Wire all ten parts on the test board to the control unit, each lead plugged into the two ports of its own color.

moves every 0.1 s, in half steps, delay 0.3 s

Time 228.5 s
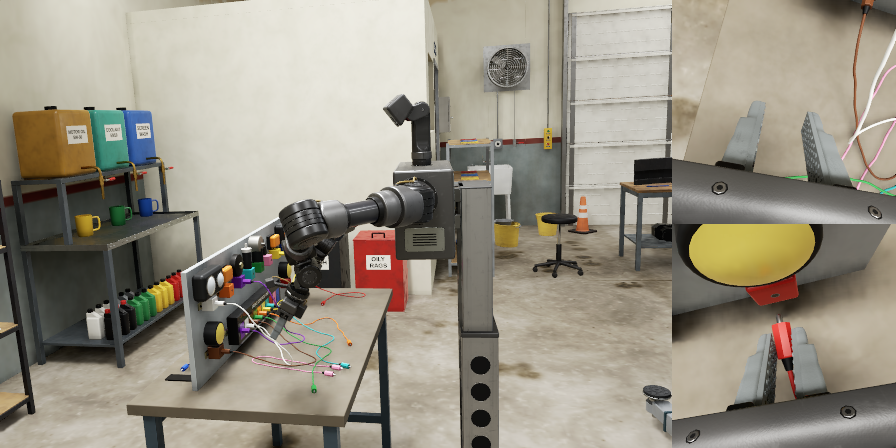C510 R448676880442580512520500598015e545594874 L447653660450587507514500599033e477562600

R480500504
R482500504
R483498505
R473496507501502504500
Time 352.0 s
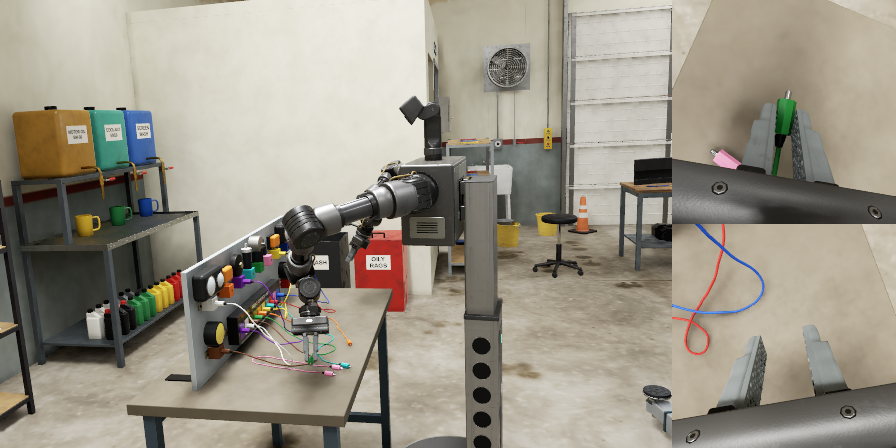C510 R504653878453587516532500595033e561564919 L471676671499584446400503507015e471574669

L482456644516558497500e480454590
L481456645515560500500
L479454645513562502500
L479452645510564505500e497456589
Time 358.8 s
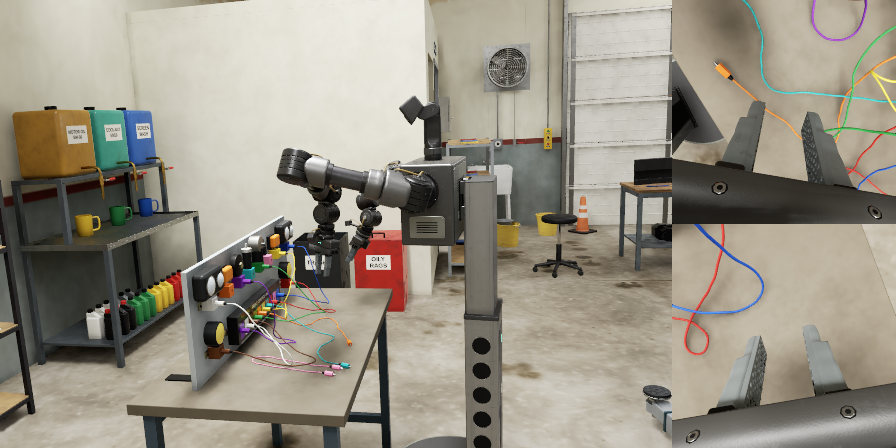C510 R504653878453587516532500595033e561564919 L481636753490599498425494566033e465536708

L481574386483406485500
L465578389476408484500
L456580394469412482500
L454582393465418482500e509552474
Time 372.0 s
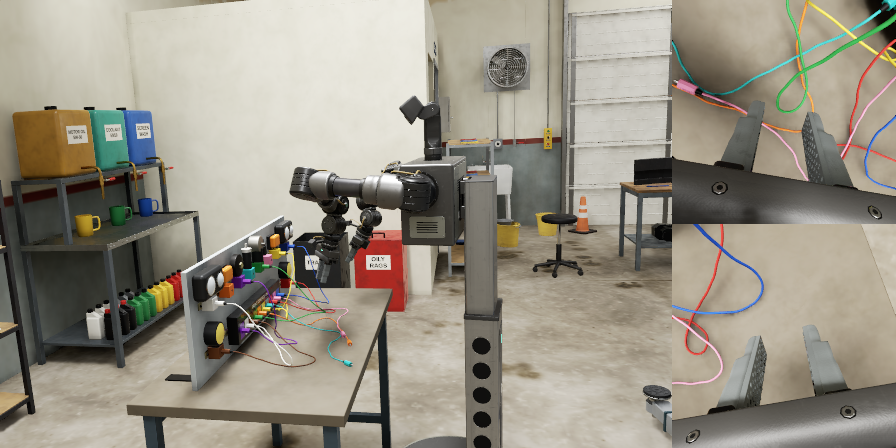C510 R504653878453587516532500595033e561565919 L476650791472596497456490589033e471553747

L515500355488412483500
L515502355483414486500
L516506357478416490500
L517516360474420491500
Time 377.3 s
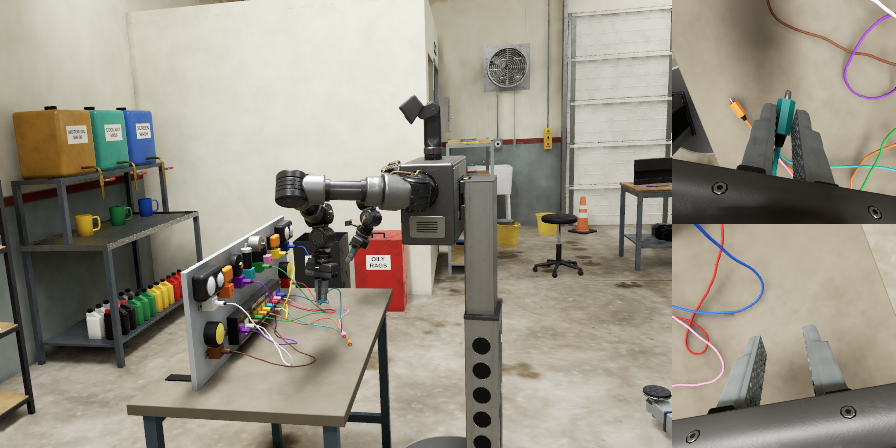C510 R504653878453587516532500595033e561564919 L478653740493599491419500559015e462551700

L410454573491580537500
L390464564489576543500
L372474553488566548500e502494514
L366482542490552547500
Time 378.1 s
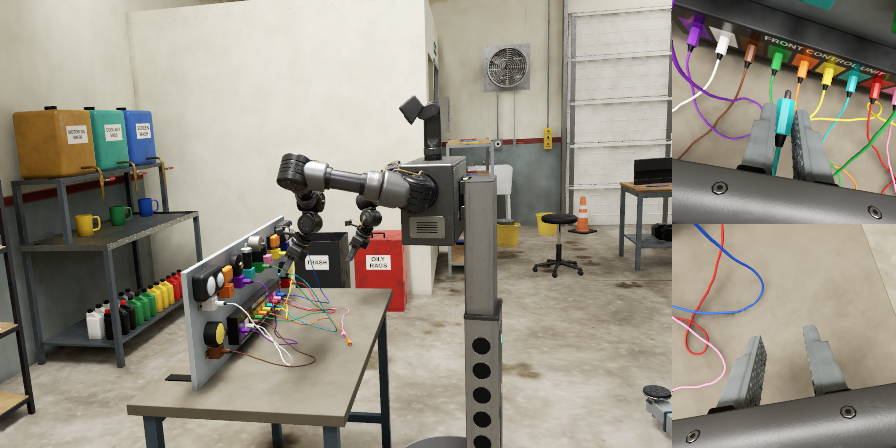C510 R504653878453587516532500595033e561564919 L440636769446584510517499598015e464540715

L471502503
hold
L500500500
hold
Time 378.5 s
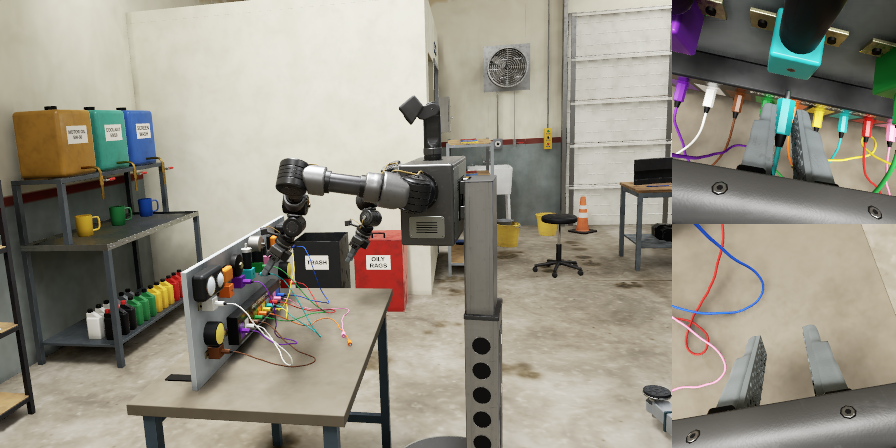C510 R504653878453587516532500595033e561564919 L425636771443581512521500598015e463543713

hold
L492500500
L486500502
L482500504
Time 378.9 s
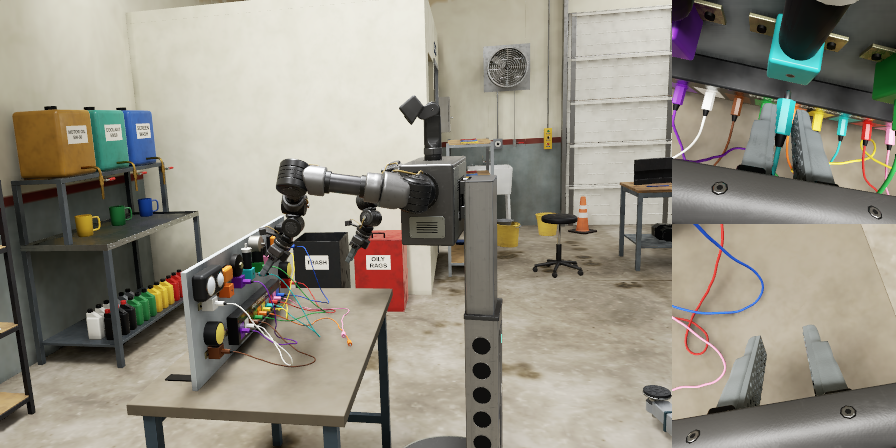C510 R504653878453587516532500595033e561564919 L425636772443581512520500598015e463544712

L482500504
L482498502e500496508
L480498502
L468500506501498504500
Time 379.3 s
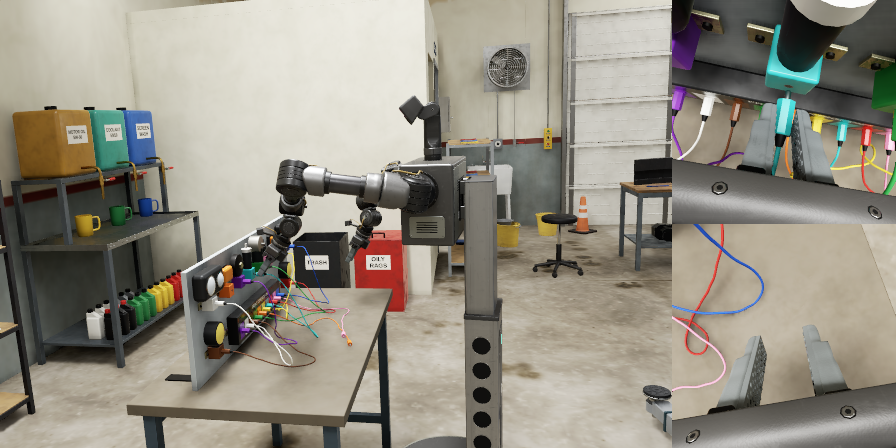C510 R504653878453587516532500595033e561564919 L422636772443581512520500598015e463544713

L463502508502498506500
L466502506
L468502506502500506500
hold
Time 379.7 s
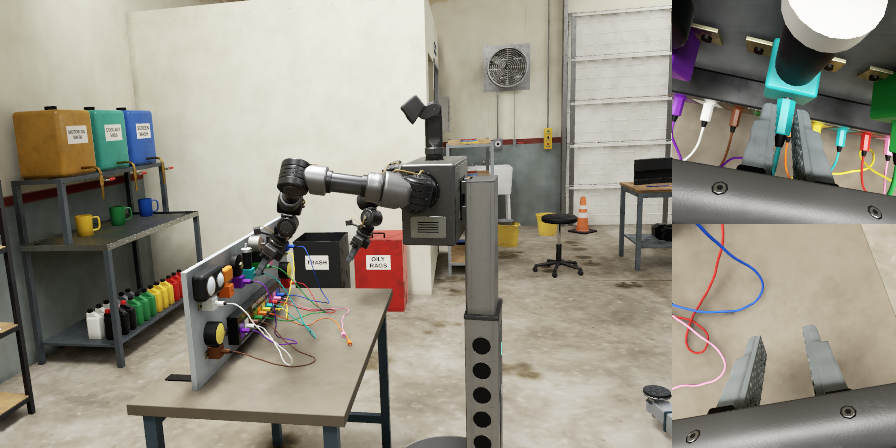C510 R505653878453587516532500595033e561564919 L420635772443581512520500598015e463544713

L472502505
L486502502501500504500
L500502500501500502500
L504502499
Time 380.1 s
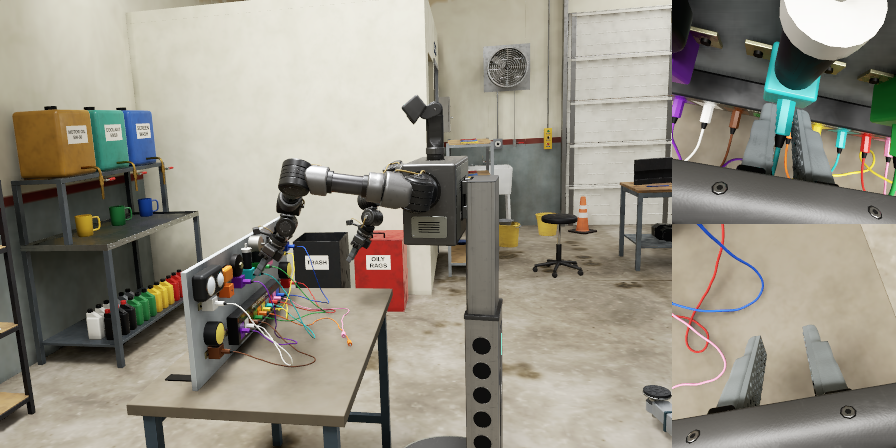C510 R505652878452586516532500595033e561564919 L419635772444582511520500598015e463544714

hold
L503502501500500500500
hold
hold
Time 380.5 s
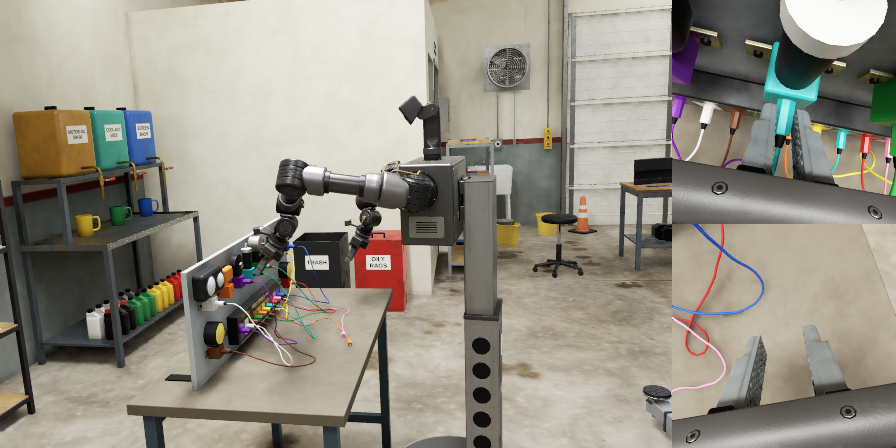C510 R504653878453587516532500595033e561564919 L419635772443581512520500598015e463544713

L503502501499500498512
hold
hold
hold
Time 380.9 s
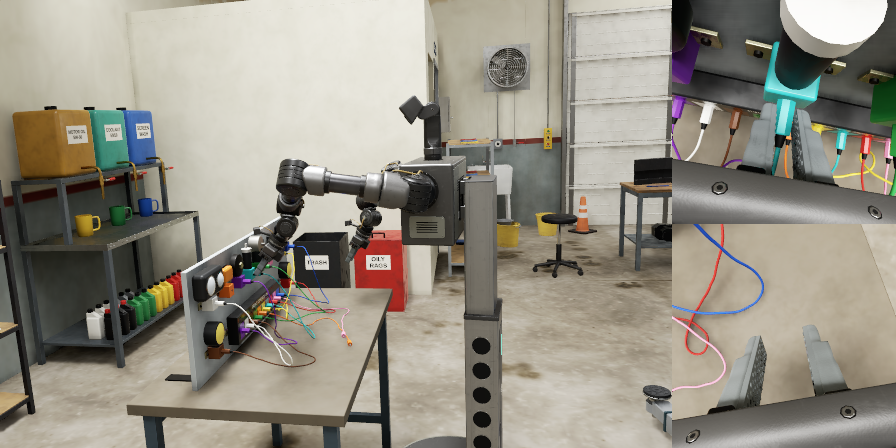C510 R504653878453587516532500595033e561564919 L419635772443581511520500598015e463544714

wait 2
L511486496
L531462492
L557446488500492500500
L578446482500478500500e515448527
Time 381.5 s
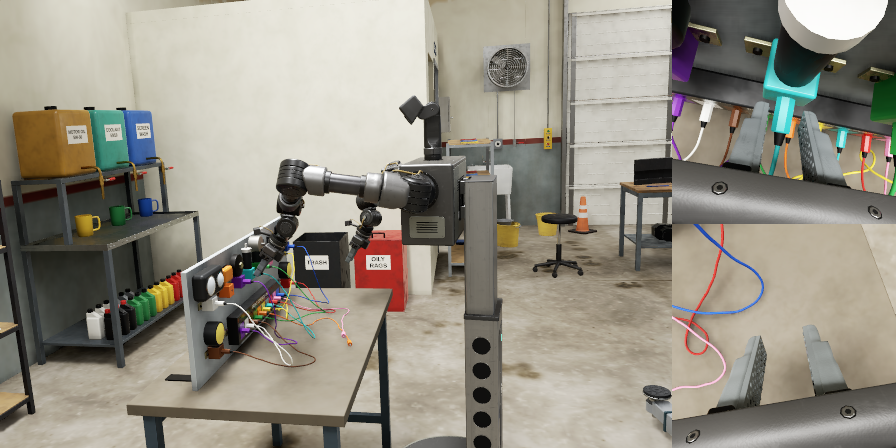C510 R504653878453587516532500595033e561564919 L420636773443582511520500598027e463544714

L590462478500464500506e518454557
L594482479500456500500e526448584
L590504478498452501500e535456611
L587522477498446501500e548458634
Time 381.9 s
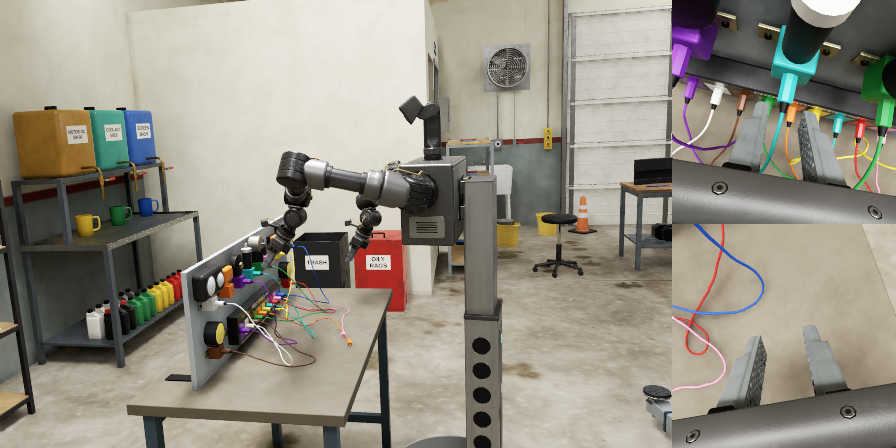C510 R504653878453587516532500595033e561564919 L429627770443582508514500599027e465536714

L589542476498436501500e551488641
L593562477498426501500e554518644
L596582480498416501500e542558625
L595594483498410501500e527590600
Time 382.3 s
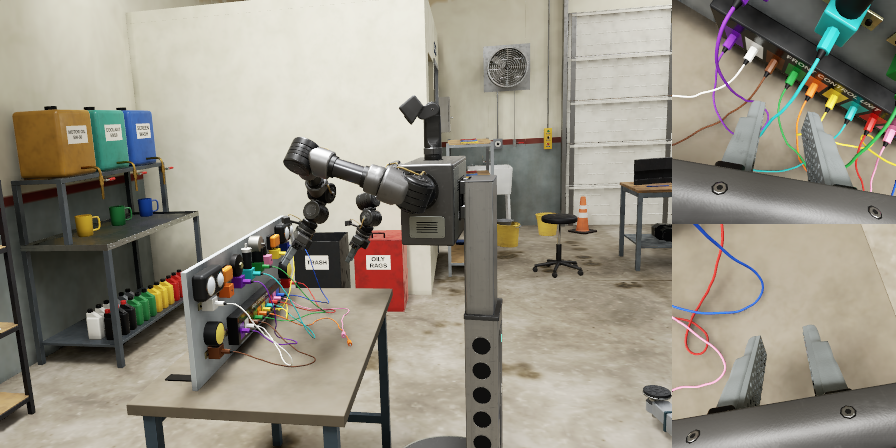C510 R504653878453587516532500595033e561564919 L447627766443581490482500598033e471527733

L598604484498404501500
L598606486497404499500
L603610487497406499500
L603612488498410501500
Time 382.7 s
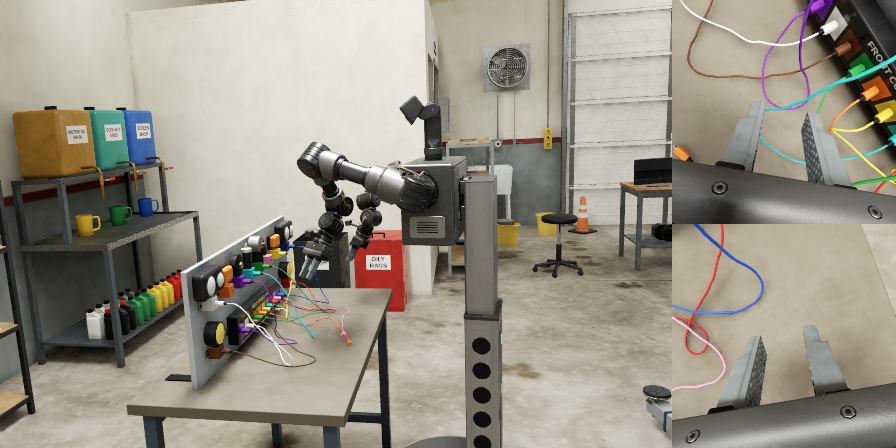C510 R504653879453587516532500595033e561565919 L466641762456581461434500575033e480537758

L598610486498420501500
L584604482500434500500
L560588477500452500500e496580474
L535566472502472499500
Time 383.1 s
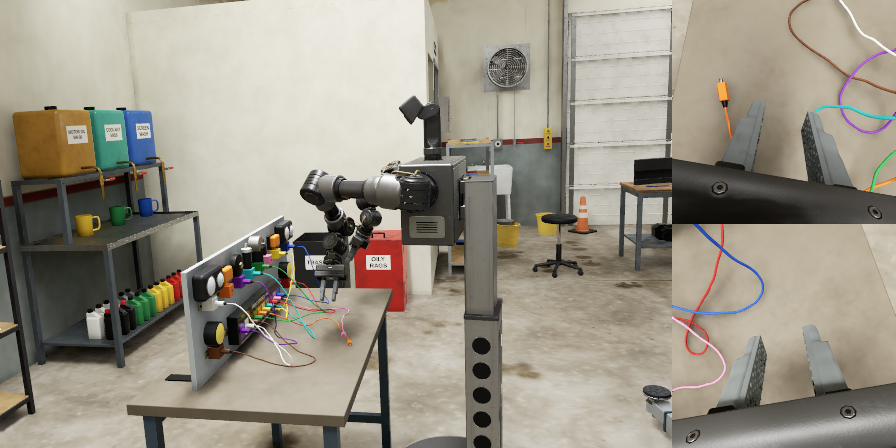C510 R504653878453587516532500595033e561564919 L485663759488580441402500520033e480561763

L516540478502488499500
L505518488
hold
hold
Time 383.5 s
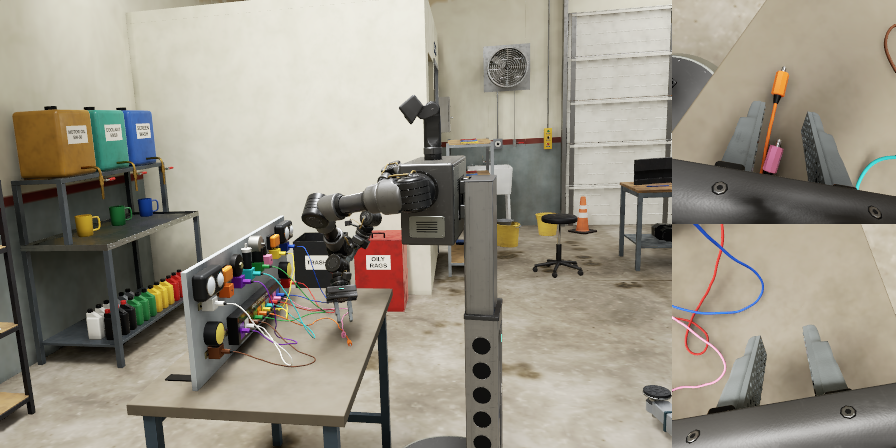C510 R504653878453587516532500595033e561564919 L498679756509579440401500486033e479579759

hold
L503518484500504500494
L507538468500508500500
L508550460500510500500
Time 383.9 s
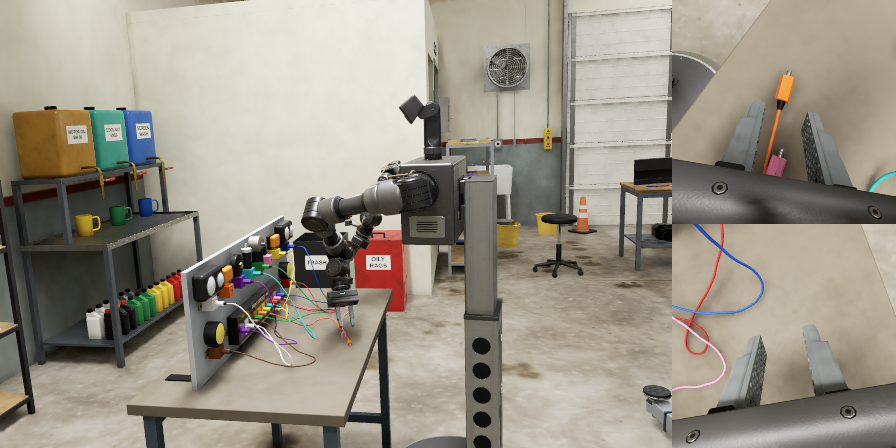C510 R504653878453587516532500595033e561564919 L499683753511580441402501483033e478581758

L506548460501508502500
L505540469501506502500
L504528478
L501514491
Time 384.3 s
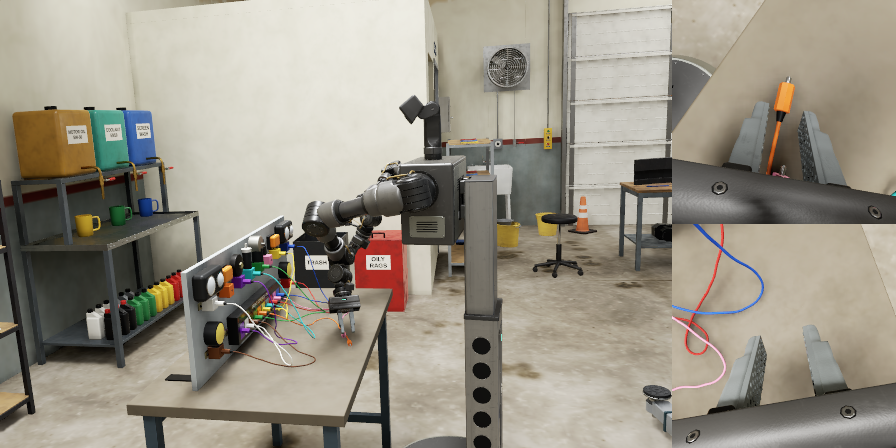C510 R504653878453587516532500595033e561564919 L500688750509580440401501486027e479586756

L499504496500500500481
hold
hold
hold
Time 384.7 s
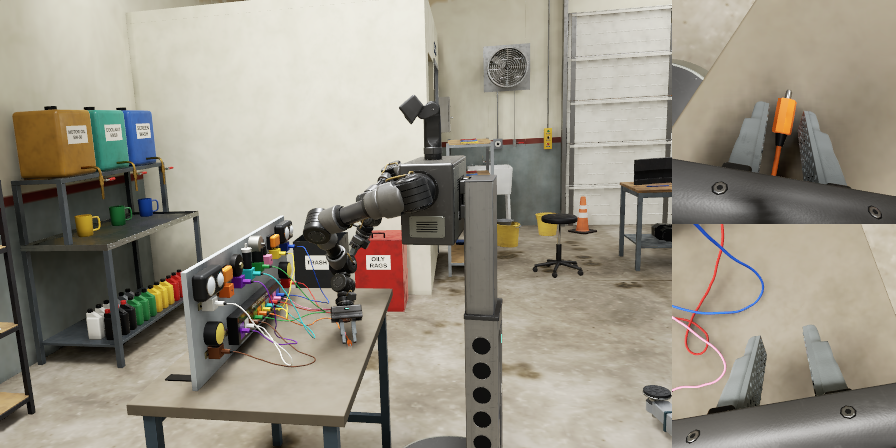C510 R504653878453587516532500595033e561564919 L501695744506580440401500490027e479591754

hold
hold
L500494500
L499468496502502499500
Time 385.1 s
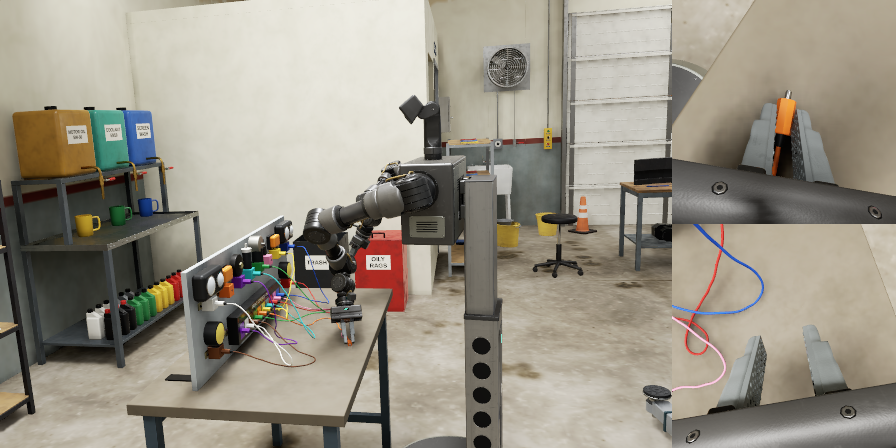C510 R504653878453587516532500595033e561564919 L501695744506580440401500490014e479591754

L495440485504506499500
L484432448507516496500e453430450
L473446408510526493500e446434423
L466474379514534491500e446460389
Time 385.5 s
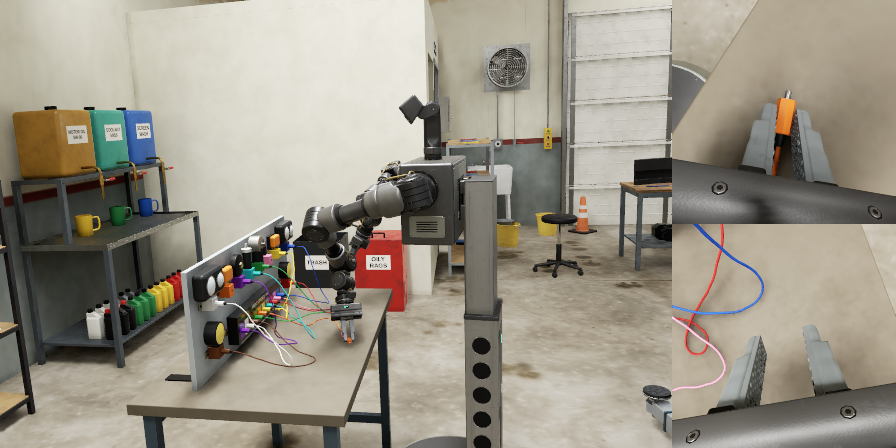C510 R504653878453587516532500595033e561564919 L500691744506580441400500491014e478589754

L463498369518540490500e454490359
L460510366518544492500e463510329
L458510366517550495500e477512314
L457506375516552497500e496508300
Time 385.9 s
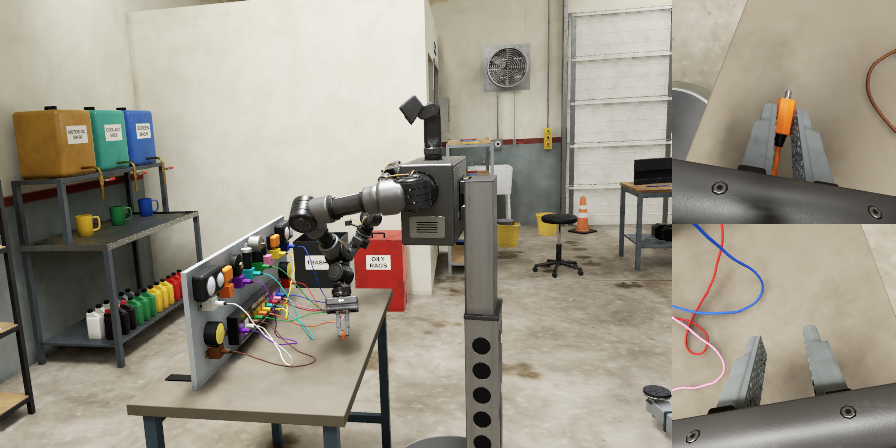C510 R504653879453587516532500595033e561564919 L495682726499585447401505510014e468577739

L458502385514552498500e519504288
L458498400510546499500e543506289
L462496413509542501500e562502304
L462494426507538502500e576498323
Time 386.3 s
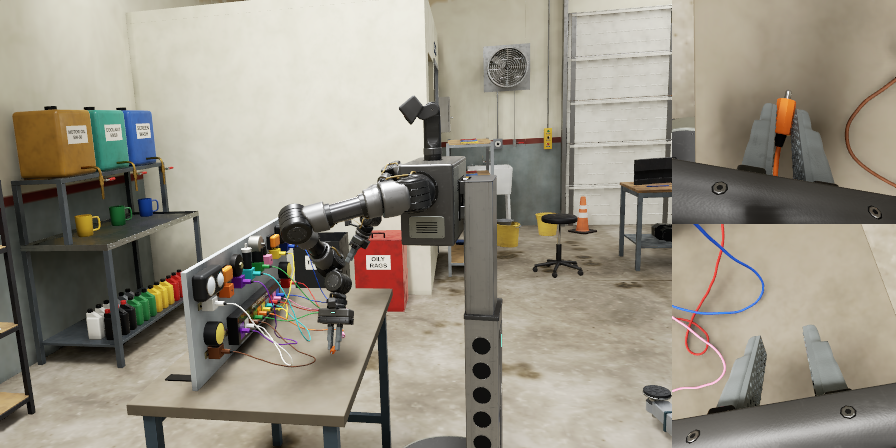C510 R504653878453587516532500595033e561564919 L486684700487591460410506543014e463579704

L461488437507536502500e589492338
L454476447506536505500e593484357
L446462462504538505500e584474388
L432438498504548507500e560460424
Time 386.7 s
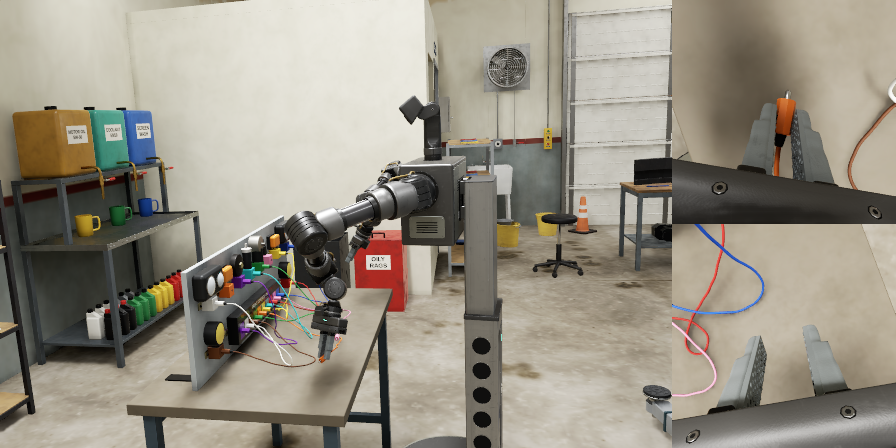C510 R504653878453587516532500595033e561565919 L479683684477593470425503566014e474579665

L423418535503556510500
L423406568502560512500
L426404584500558515500
L429404594498558515500
